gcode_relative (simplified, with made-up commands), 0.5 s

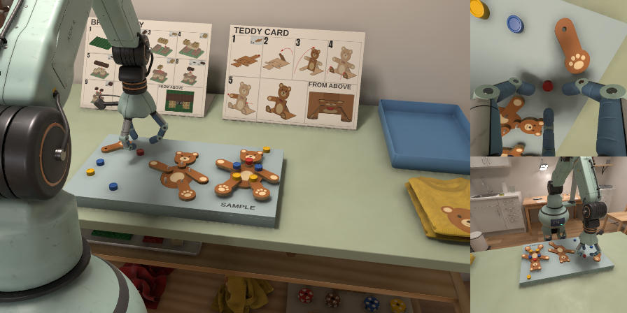R 530 16 64, -1 0 -100, 95 -31 -1, 46, tips 0 -31 133, 27 15 133, -27 16 132. Base. Camera -500 -330 657, 86 8 -51, 10 -99 1

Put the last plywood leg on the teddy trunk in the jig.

G91 G1 X31.5 Y49.4 Z-3.6 A-0.1 B-0.1 C25.0 S46.5
